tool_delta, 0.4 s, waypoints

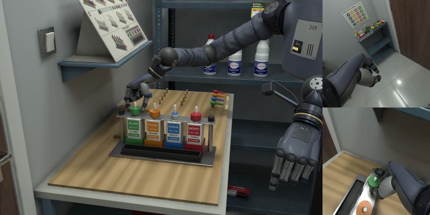R -99 449 1186, -9 93 -36, -97 0 24, 20, tips 16 22 124, 15 69 125, 7 45 63, -10 43 56, -22 42 50. L 234 408 624, -25 97 -3, 43 14 89, 0, tips 15 -37 124, 17 -57 126, 6 -44 74, -10 -40 66, -21 -39 60. Base. Camera 610, 0 35 94, 100 1 0

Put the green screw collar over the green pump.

R500500501500500500507t500495500i500505500m500500500r500500500l500500500 L500500500500500500501t500500500i500500500m500500500l501500500
